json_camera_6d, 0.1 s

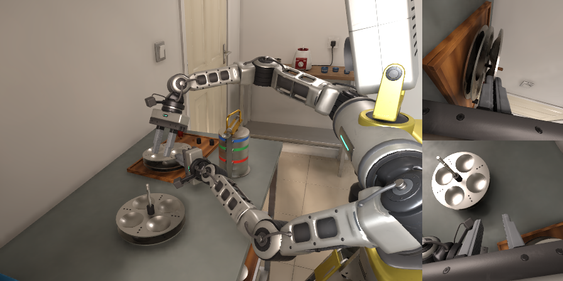R -150 32 949, -25 97 -2, -85 -21 49, 34. L -111 60 1081, -58 -21 79, -10 -94 -33, 2. Base. Camera 581, -2 -90 -43
{"right": {"position": [-0.150, 0.032, 0.949], "rotation": [-0.470, -0.135, -0.872, -0.847, -0.210, 0.489], "gripper": 0.034}, "left": {"position": [-0.111, 0.060, 1.081], "rotation": [-0.810, 0.268, -0.522, -0.100, -0.940, -0.327], "gripper": 0.002}, "base": [0.000, 0.000, 0.000]}

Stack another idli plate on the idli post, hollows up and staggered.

{"right": {"position": [-0.141, 0.004, 0.995], "rotation": [-0.535, -0.156, -0.830, -0.794, -0.242, 0.557], "gripper": 0.034}, "left": {"position": [-0.110, 0.060, 1.081], "rotation": [-0.810, 0.269, -0.521, -0.103, -0.940, -0.326], "gripper": 0.000}, "base": [0.000, 0.000, 0.000]}
